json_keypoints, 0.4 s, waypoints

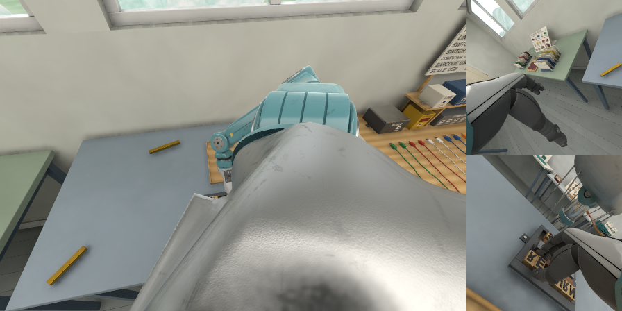R 164 -384 38, 0 0 -100, -50 87 0, 28, tips 15 25 124, 24 68 125, 6 68 125. L 407 309 380, 0 0 -100, -100 0 0, 96, tips 15 12 123, 21 -106 124, 4 -106 125. Base. Head -70 51. Camera 48 -72 685, 22 -60 -77, -94 -34 0
{"right": {"points": [164.2, -384.5, 157.7, 176.2, -405.0, 37.7, 152.3, -363.8, 37.7], "thumb": [14.8, 25.0, 124.5], "index": [24.3, 67.7, 125.4], "middle": [6.3, 67.7, 125.5]}, "left": {"points": [406.8, 309.4, 499.6, 348.8, 309.4, 379.6, 464.8, 309.4, 379.6], "thumb": [15.2, 12.0, 123.1], "index": [21.2, -105.7, 124.2], "middle": [4.1, -106.2, 125.3]}, "base": [0.0, 0.0, 0.000], "head": [-1.219, 0.883]}

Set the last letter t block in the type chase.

{"right": {"points": [163.9, -384.5, 159.8, 177.2, -407.2, 39.8, 150.7, -361.5, 39.8], "thumb": [14.8, 22.7, 124.5], "index": [24.3, 70.1, 125.4], "middle": [6.3, 70.2, 125.5]}, "left": {"points": [406.7, 309.4, 499.6, 348.7, 309.4, 379.6, 464.7, 309.4, 379.6]}}
